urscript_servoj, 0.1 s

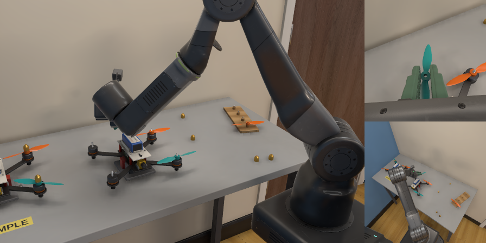R joints -51 45 92 -70 58 -52, 563 312 125, 72 -38 -59, -47 -89 0, 14. Torso joints 417. Camera -379 734 624, 74 -51 -45, -56 -83 3
servoj([-0.8980, 0.7912, 1.6067, -1.2239, 1.0040, -0.9060])
rq_move(223)
set_torso([0.417])

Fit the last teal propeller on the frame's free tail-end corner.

servoj([-0.9561, 0.8371, 1.5561, -1.2674, 0.9550, -0.9343])
rq_move(234)
